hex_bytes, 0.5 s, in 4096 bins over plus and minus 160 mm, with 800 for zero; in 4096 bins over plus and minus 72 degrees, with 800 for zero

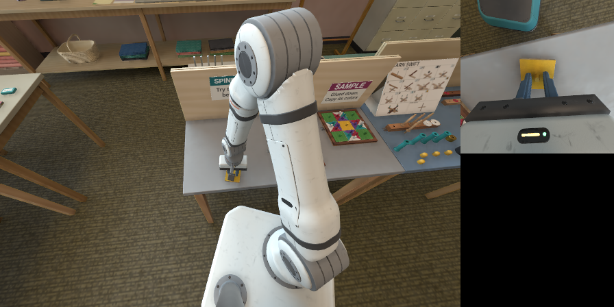R 13 714 347, 0 100 0, -100 0 2, 22. Base. Camera 736, 0 84 54, 100 0 0

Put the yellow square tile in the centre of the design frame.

8018008078007F3800FFF800800800
